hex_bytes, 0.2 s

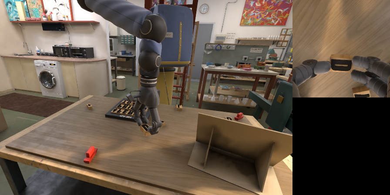R 11 316 484, -1 100 -1, -48 1 88, 39, tips 0 -32 159, 15 30 161, -15 30 160. Base. Camera 1266, 1 36 93, 100 -3 0

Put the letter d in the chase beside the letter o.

759A7A7C57FA801994D6F800800800800800800800800800800800800
